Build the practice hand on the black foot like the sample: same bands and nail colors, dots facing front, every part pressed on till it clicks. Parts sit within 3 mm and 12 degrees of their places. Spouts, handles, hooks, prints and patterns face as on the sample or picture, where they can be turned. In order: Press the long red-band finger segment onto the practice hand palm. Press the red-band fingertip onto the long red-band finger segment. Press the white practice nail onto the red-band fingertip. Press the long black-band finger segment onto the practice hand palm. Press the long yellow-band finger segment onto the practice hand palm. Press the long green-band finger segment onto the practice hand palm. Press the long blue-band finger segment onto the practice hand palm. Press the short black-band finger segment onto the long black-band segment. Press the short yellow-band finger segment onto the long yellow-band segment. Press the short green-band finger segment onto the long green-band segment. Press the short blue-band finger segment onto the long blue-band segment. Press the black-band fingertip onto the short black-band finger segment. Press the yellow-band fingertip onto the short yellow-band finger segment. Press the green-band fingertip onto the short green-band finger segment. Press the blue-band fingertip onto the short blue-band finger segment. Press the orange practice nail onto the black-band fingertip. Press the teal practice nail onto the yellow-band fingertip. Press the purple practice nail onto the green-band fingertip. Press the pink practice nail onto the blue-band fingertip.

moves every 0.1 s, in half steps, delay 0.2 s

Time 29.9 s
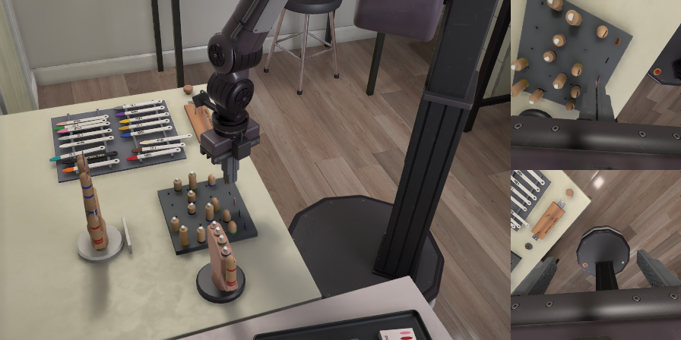C541 R489623582500600500536500593110e564530613 L492689460500600500570500571000e526552453

L507466447500434500500
L506466445500432500500
L506466445500430500500
L508468444500428500500
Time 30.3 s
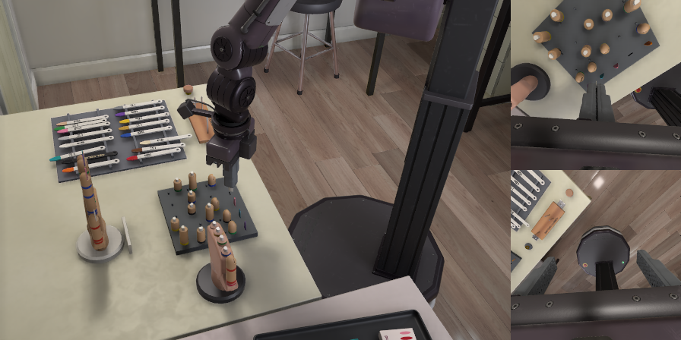C541 R489623582500600500536500593110e564530613 L492682448500600500527500596000e535548452

L507470443500426500500
L508470440497426499500
L508472440497426499500
L506472441500426500500
